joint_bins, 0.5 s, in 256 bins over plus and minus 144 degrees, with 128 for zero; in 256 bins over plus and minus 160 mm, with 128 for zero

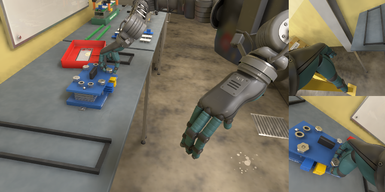R joints 78 78 -88 131 46 -94 104, 442 -368 84, -1 0 -100, 65 -76 -1, 28, tips 19 23 124, 24 69 125, 5 62 123, -10 43 57. L joints 59 57 -40 126 57 -97 52, 495 235 228, 0 0 -100, -100 0 0, 96, tips 15 12 123, 21 -106 124, 4 -106 125, -12 -107 122. Torso joints 265. Base. Camera 792 433 533, -46 -69 -56, -85 53 5

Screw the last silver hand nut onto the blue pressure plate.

126 140 130 127 142 161 77 97 127 129 129 128 129 129 129 129 128 128 128 132 128 128 128 128 128 128 128 255 128 128 128 128 128 128 128 128 128 128 128 128 125 128 128 128
